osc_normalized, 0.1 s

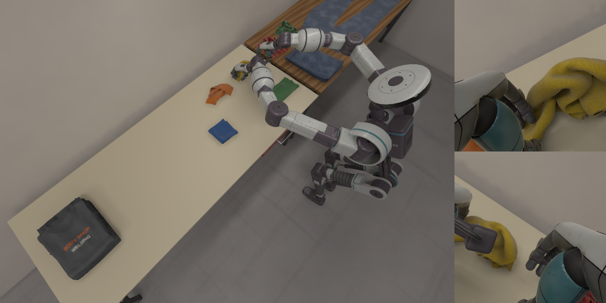R 984 -110 905, 3 0 -100, 100 0 3, 51, tips 21 22 153, 30 93 154, 6 94 154. L 1035 87 821, 5 2 -100, -96 -26 -6, 27, tips 22 -36 152, 30 -83 154, 6 -84 153. Base. Camera 270 1105 2178, 27 -33 -90, -74 -68 2

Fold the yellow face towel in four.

[0.000, 0.000, 0.000, 0.000, 0.000, 0.000, 0.15, 0.000, 0.000, 0.000, 0.000, 0.000, 0.000, 0.000, 0.000, 0.000, 0.007, 0.002, -0.003, 0.000, 0.000, 0.000, 0.65, -0.003, -0.014, -0.005, 0.000, 0.010, -0.003, 0.000, 0.000, 0.000, 0.000, 0.000, 0.000]
